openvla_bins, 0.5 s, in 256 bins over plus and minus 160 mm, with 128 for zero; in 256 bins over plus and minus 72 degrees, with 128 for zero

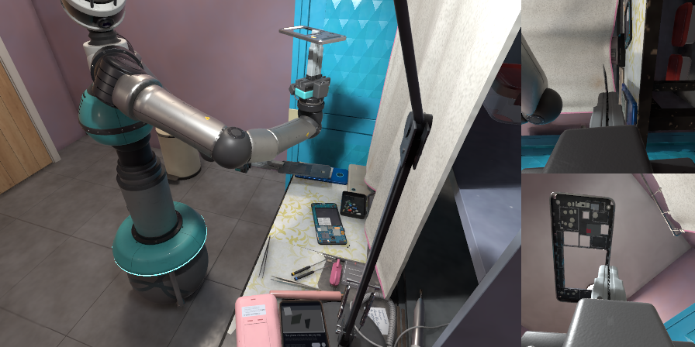R 129 -312 662, -1 -80 -60, 85 -33 42, 1. L 57 -22 861, 94 22 -28, -3 84 54, 1. Camera 1246, -1 -80 -60

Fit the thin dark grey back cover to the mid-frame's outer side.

128 128 128 128 128 128 0 157 53 178 75 110 148 1
